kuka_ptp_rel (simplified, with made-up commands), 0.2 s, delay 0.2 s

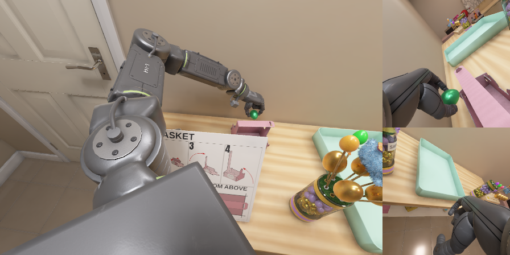R joints 92 67 -109 115 62 -49 42, 497 -260 151, -10 -3 -99, 96 28 -10, 28, tips 13 11 91, 13 68 92, 5 36 62, -9 33 56, -18 33 50. L joints 94 72 -123 87 134 -17 -48, 554 387 122, 17 -12 -98, -87 45 -20, 16, tips 13 -19 105, 13 -58 106, 5 -38 54, -9 -35 48, -18 -35 44. Torso joints 723. Base. Head 62 50. Camera 89 69 629, 30 57 -77, 88 -47 0

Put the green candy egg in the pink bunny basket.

R: PTP_REL {A1 -0.01, A2 -0.06, A3 0.00, A4 -0.09, A5 0.05, A6 0.02, A7 -0.04}
R: GRIP(28.3)
L: PTP_REL {A1 -7.09, A2 -2.86, A3 5.63, A4 -3.73, A5 6.41, A6 -0.89, A7 -4.53}
L: GRIP(1.3)
